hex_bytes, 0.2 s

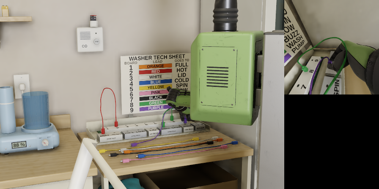R 210 477 1842, -15 76 63, 97 1 23, 3, tips 15 33 124, 16 57 125, 6 44 66, -10 42 59. Base. Camera 542, 0 19 98, 100 1 0

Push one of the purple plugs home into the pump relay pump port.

7EF80680A800800800FFF800800800800800800800800800800800800800800800
